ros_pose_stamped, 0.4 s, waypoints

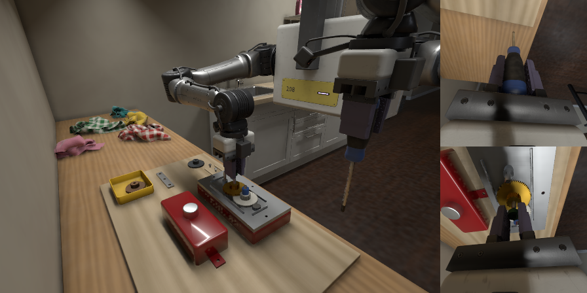R 430 34 132, 0 0 -100, -100 3 0, 17. L 407 303 317, 0 0 -100, -100 3 0, 29. Base. Camera 761 436 427, -53 -75 -40, -80 59 -3
right_pose: {position: {x: 0.4300, y: 0.0340, z: 0.1323}, orientation: {x: 0.697, y: -0.717, z: -0.001, w: 0.001}}
right_gripper: {position: 0.0167}
left_pose: {position: {x: 0.4067, y: 0.3029, z: 0.3175}, orientation: {x: 0.696, y: -0.718, z: 0.000, w: 0.000}}
left_gripper: {position: 0.0288}
base: {forward: 0.0000, left: 0.0000, turn_left: 0.000}

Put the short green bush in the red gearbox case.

right_pose: {position: {x: 0.4299, y: 0.0340, z: 0.1282}, orientation: {x: 0.697, y: -0.717, z: -0.001, w: -0.001}}
right_gripper: {position: 0.0004}
left_pose: {position: {x: 0.4069, y: 0.3027, z: 0.3177}, orientation: {x: 0.696, y: -0.718, z: 0.000, w: 0.000}}
left_gripper: {position: 0.0003}
base: {forward: 0.0000, left: -0.0002, turn_left: 0.000}
